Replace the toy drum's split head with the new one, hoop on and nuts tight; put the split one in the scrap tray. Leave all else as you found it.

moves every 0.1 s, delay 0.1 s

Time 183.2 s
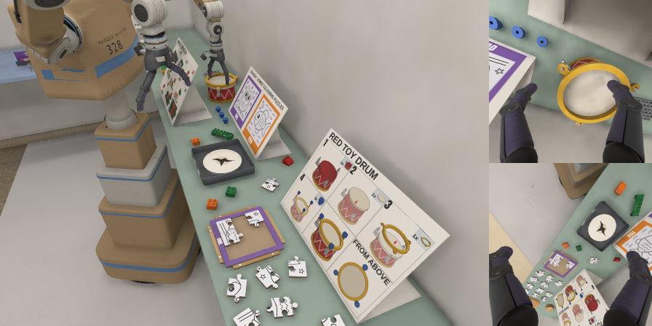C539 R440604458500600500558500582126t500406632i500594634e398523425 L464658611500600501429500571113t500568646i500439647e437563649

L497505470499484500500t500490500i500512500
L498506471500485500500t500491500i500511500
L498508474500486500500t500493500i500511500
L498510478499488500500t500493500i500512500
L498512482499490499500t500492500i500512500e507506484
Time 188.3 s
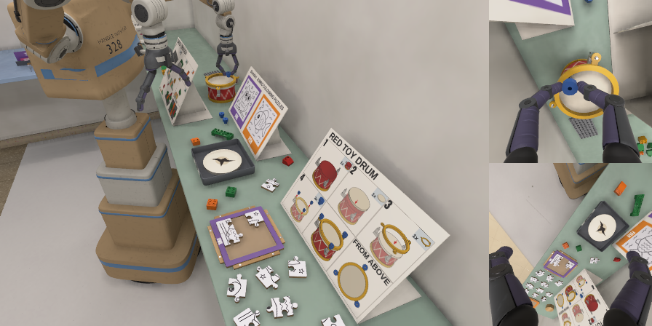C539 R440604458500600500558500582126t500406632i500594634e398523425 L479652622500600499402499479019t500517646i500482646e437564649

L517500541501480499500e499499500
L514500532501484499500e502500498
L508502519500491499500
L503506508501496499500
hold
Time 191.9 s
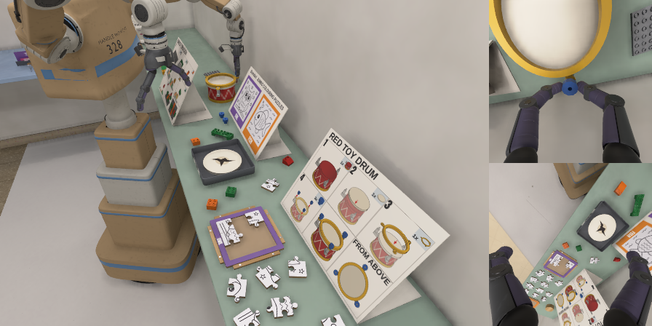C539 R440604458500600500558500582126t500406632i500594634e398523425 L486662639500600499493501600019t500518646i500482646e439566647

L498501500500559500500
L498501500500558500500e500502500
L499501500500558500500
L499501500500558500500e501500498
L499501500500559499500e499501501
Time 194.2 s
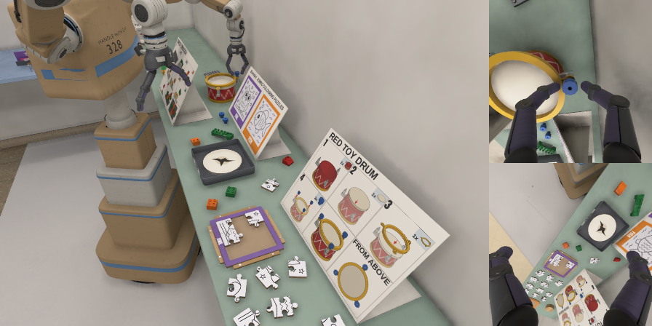C539 R440604458500600500558500582126t500406632i500594634e398523425 L486661640500600500596500529033t500525646i500475647e438567648

L499501499500440500500
L499501500500441500500
L498501500500441500500e501504500
L499501500500440500500
L499500499500441500500e501499498
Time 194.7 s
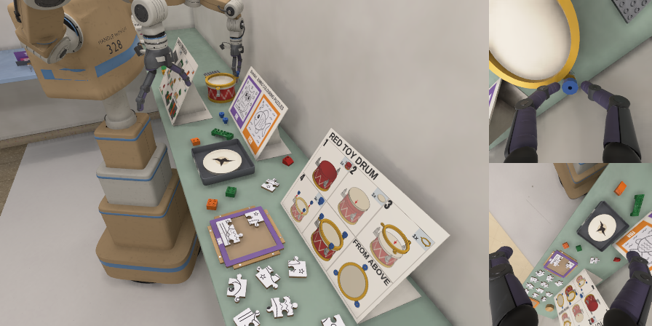C539 R440604458500600500558500582126t500406632i500594634e398523425 L486661640500600500519500598033t500525646i500476647e438572648

L499500500499440500500e502496499
L499500500499441500500
L499501500500440500500e502500498
L498501500500440500500
L499500499500440500500e500499499
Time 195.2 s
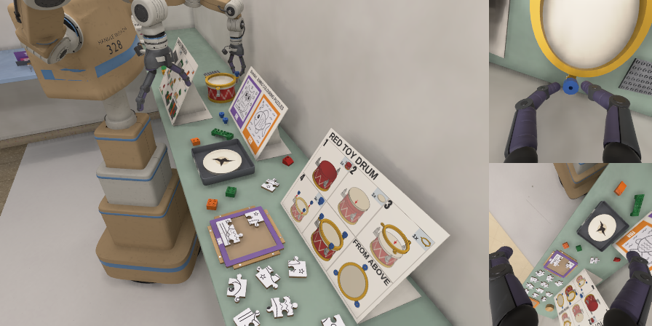C539 R440604458500600500558500582126t500406632i500594634e398523425 L486661639500600500417500555033t500525646i500476647e438572648

L498501500500440500500e502498499
L499501499500440500500
L499501500500441500500
L499502500500452500500
L499501500500476500500
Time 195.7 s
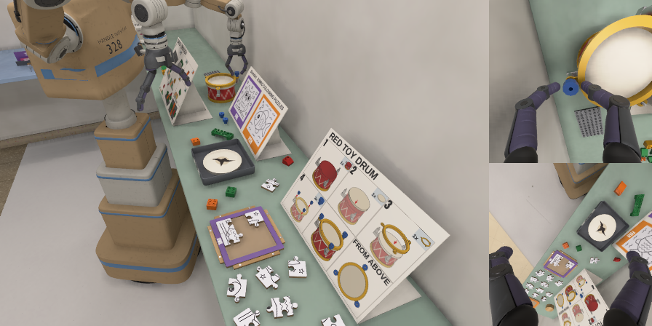C539 R440604458500600500558500582126t500406632i500594634e398523425 L486661639500600500412500453033t500525646i500476647e438574648

L499501500500494500500
hold
hold
L498500500t500495500i500505500
hold
L499500500500501499500t500495500i500505500
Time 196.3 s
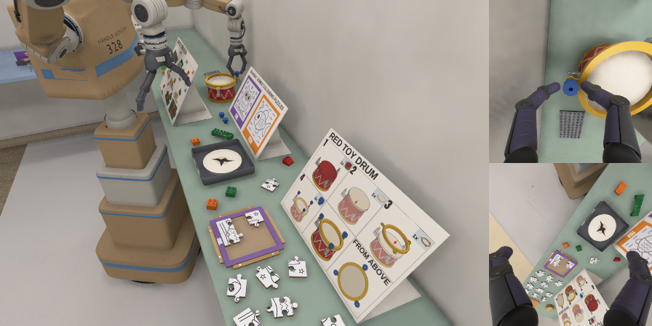C539 R440604458500600500558500582126t500406632i500594634e398523425 L486662639500600500417500444031t500524646i500476647e438574648

Lt500495500i500505500
L499500500500501500500t500497499i500503499
L499501500500505500500t500493497i500510496
L499501500500524500500t500488495i500517493
L499500500500546500500t500487495i500518493e500492499
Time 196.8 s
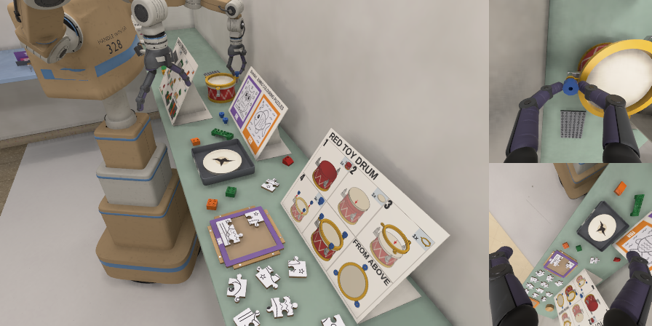C539 R440604458500600500558500582126t500406632i500594634e398523425 L486662640500600500413500450020t500519646i500482646e438574648

L499500500500557500500t500487495i500518493
L499500500500560500500
L499500500500559500500e502489497
L498500500500559500500
L498500500500559500500
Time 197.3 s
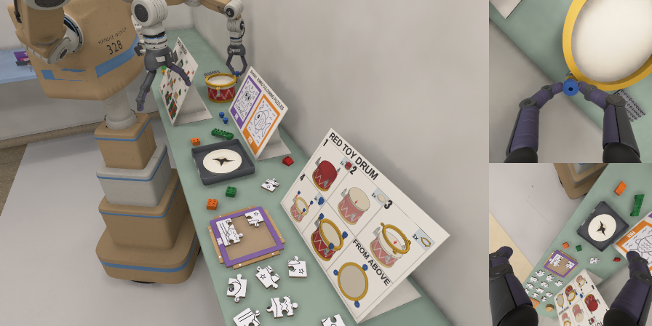C539 R440604458500600500558500582126t500406632i500594634e398523425 L486662640500600500408500538019t500518646i500483646e438570648

L499500499500560500500
L499500499500560500500
L499500499500559500500
L499500500500559500500e501498499
L499500500500559499500e499502502
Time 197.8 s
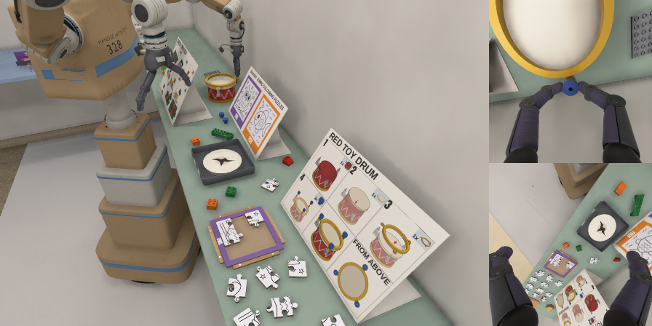C539 R440604458500600500558500582126t500406632i500594634e398524425 L486662639500600500501500600019t500518646i500483646e439566647

L499500500500560499500
L499500500500559500500e501500498
L498501500500560500500
L498500500500560500500e501499500
L498500500500561500500e500501499
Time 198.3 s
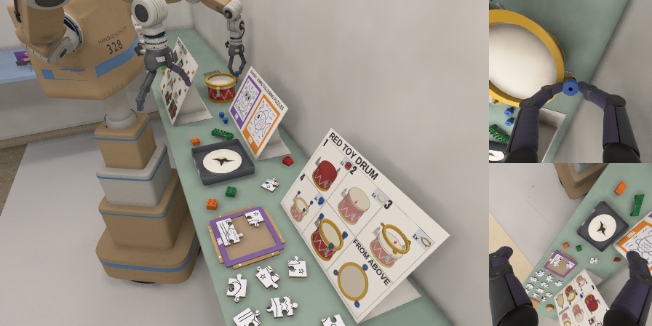C539 R440604458500600500558500582126t500406632i500594634e398523425 L486662639500600500582500557019t500518646i500483646e439566647

L499500500500556500500
L499500500500535499500
hold
L499500500500503500500
hold
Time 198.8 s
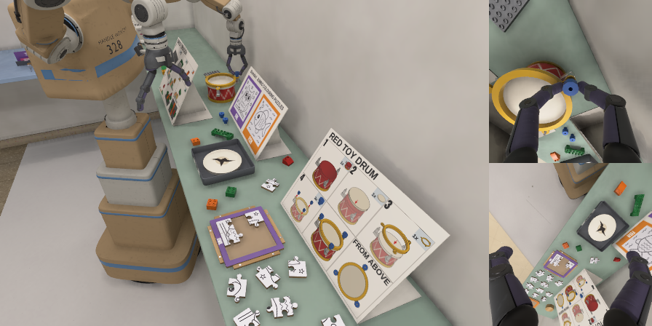C539 R440604458500600500558500582126t500406632i500594634e398523425 L486662639500600500599500485019t500518646i500483646e439566647

hold
L499500500500499499500t500490497i500514495
Lt500497499i500505499
L499499500500499500500t500501500i500499500
L499499500500495500500t500503500i500497500
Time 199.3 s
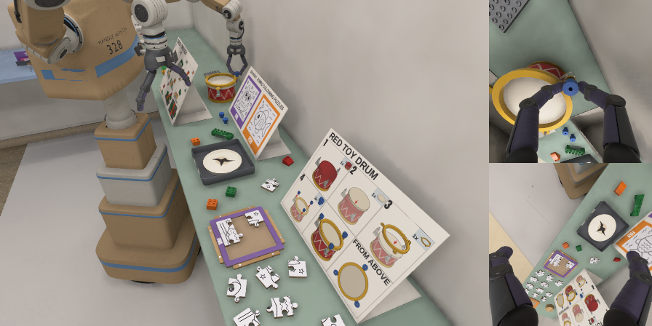C539 R440604458500600500558500582126t500406632i500594634e398523425 L486662640500600500599500485020t500519646i500482646e438565647

L499499499500476500500t500504500i500496500
L499499499500454500500
L499499500500443500500
L499500500500440500500t500501500i500498500
L498501500500440501500t500501500
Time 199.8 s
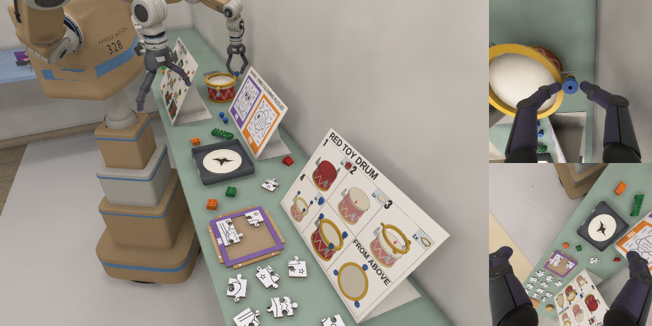C539 R440604458500600500558500582126t500406632i500594634e398523425 L486661639500600500592500539029t500523646i500478646e438568648

L498501500500440501500t500501500i500498500
L499500500500441500500t500501500
L499500500500441500500e499503500
L499501500500440500500e500499499
L499500499500441500500e502496498
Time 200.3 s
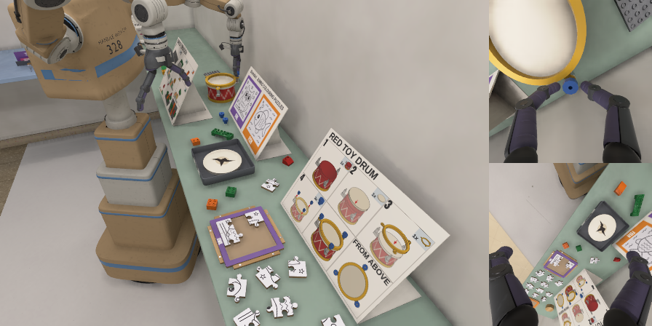C539 R440604458500600500558500582126t500406632i500594634e398523425 L486661640500600500508500600032t500525646i500476647e438572649

L499500500500440500500
L499501500500440500500e502500498
L498502500500441500500
L499500499500441500500e500499499
L498501500500440500500
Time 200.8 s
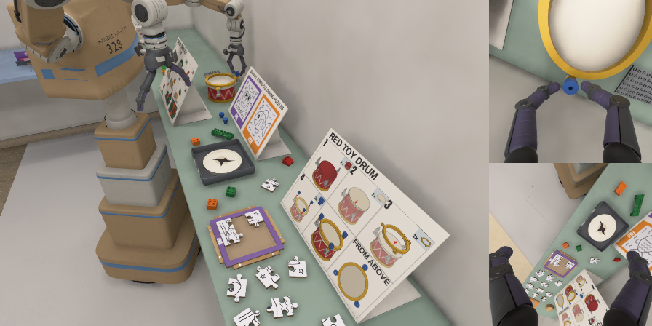C539 R440604458500600500558500582126t500406632i500594634e398523425 L486661639500600500416500555032t500525646i500476647e438572648

L499501500500440500500e499499499
L499501500500441500500e499498499
L499501499500445499500
L499501500500464500500
L499501501500485500500
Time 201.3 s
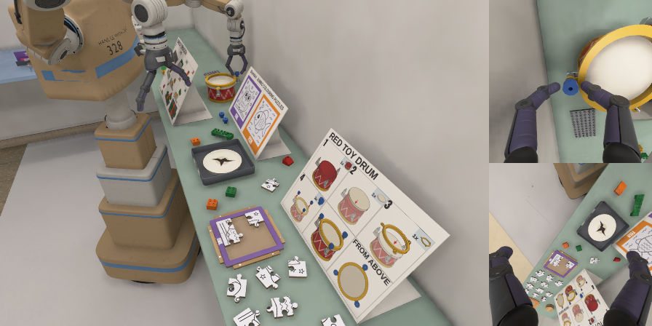C539 R440604458500600500558500582126t500406632i500594634e398524425 L486661639500600500415500448032t500525646i500476647e438573648

hold
hold
Lt500495500i500505500
L498501500500501500500
Lt500495500i500505500
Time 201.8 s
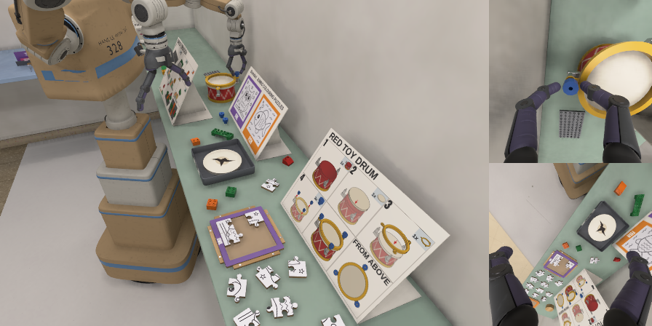C539 R440604458500600500558500582126t500406632i500594634e398524425 L486662640500600500418500443028t500522646i500477647e438573648

L499501500500501500500t500495500i500505500
Lt500498499i500503499
L499500499500505500500t500493497i500510496
L499500499500525500500t500489495i500517493e500493498
L499500500500546500500t500487495i500518492
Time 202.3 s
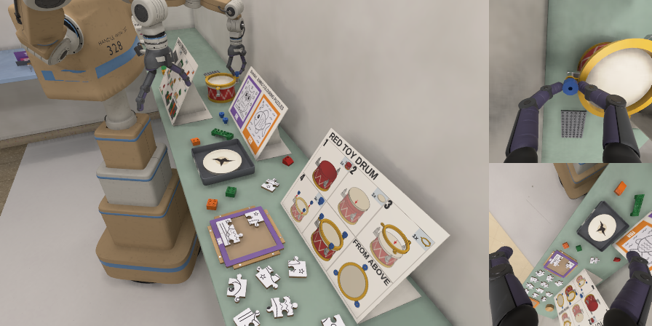C539 R440604458500600500558500582126t500406632i500594634e398524425 L486662640500600500414500450021t500519646i500481646e438573648

L499500500500557500500i500518493
L499500500500560500500
L499500499499559500500
L499500499500560500500e502490497
L499500500500560500500
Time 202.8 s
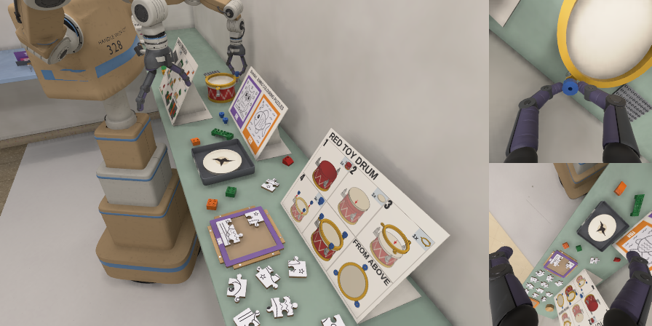C539 R440604458500600500558500582126t500406632i500594634e398523425 L486662639500600500412500547019t500518645i500482646e438569648

L498500500500560500500
L498500500500559500500e501498500
L499500500500560500500
L499500500500560500500e500501499
L499500500500560500500
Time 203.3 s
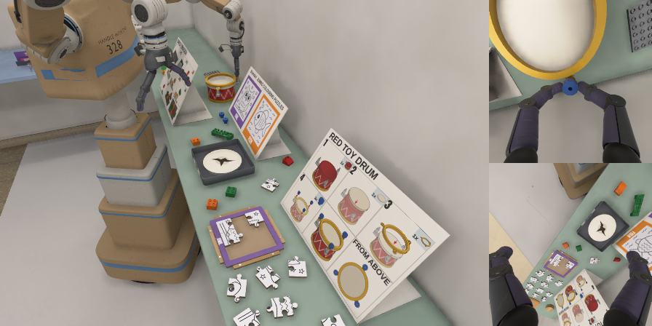C539 R440604458500600500558500582126t500406632i500594634e398523425 L486662639500600500511500599019t500518645i500482646e439566647

L499500500500560500500e501500500
L499500499500558500500
L499500500500560500500e501500500
L499500500500559500500
L499500500500560500500e501500500
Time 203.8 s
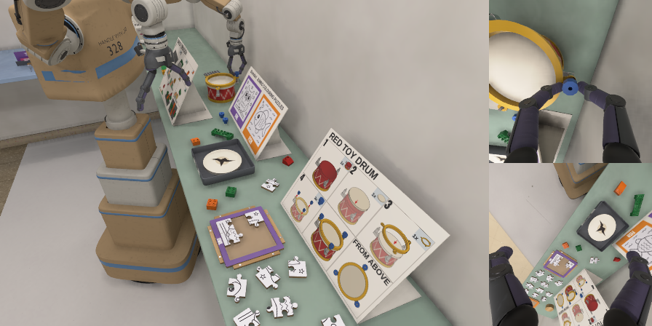C539 R440604458500600500558500582126t500406632i500594634e398524425 L486662640500600500588500547019t500518645i500482646e439566647

L499500500500557499500
L499500500500535499500e498501501
L499500500500513500500
hold
hold
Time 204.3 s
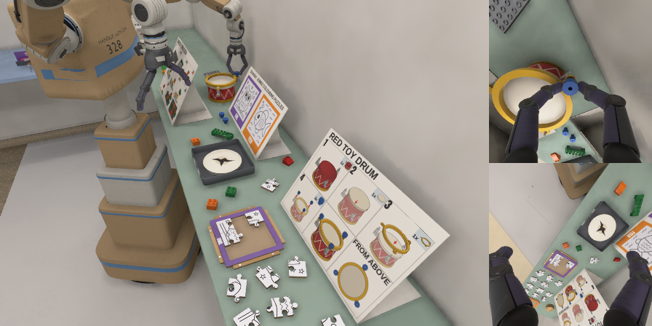C539 R440604458500600500558501582126t500406632i500594634e398523425 L486662640500600500599500484019t500518645i500482646e439566647

hold
Lt500494498i500509497
Lt500499500i500501500
L498499500500499500500t500502500i500498500
L498499500500495500500t500504500i500496500
L499499499500476500500
L499499499500454500500
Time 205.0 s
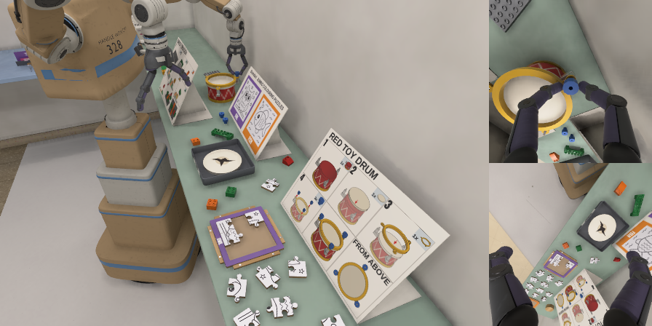C539 R440604458500600500558500582126t500406632i500594634e398523425 L486662640500600500599500487024t500521646i500480646e439566647

L499499500500442500500t500502500i500498500
L499500500500441500500i500498500
L499500500500440500500
L499500500500441500500t500501500
L498501500500441500500e500503500
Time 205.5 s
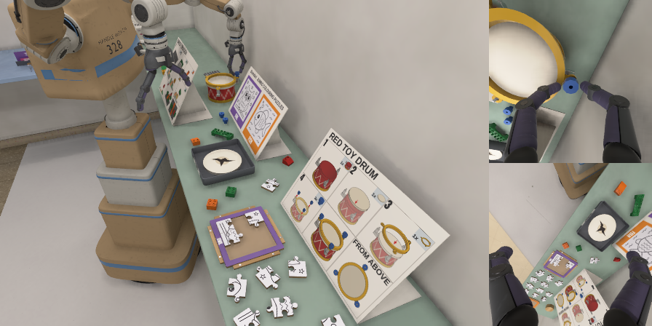C539 R440604458500600500558500582126t500406632i500594634e398523425 L486661639500600500567500575031t500524646i500477646e438570648

L499501500500440500500
L499500500500441500500e500499499
L499501500500441500500e502497498
L499500499500440500500
L499500500500441500500e499499499
